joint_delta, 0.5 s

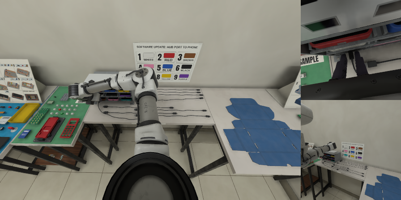R joints 2 96 -106 93 63 -76 99, 752 363 47, 51 -1 -86, -2 -100 0, 20. Torso joints 652. Base. Head 0 49. Camera 249 0 620, 66 0 -75, 0 -100 0

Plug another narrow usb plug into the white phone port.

R580573590608621429517510 T501 E499500
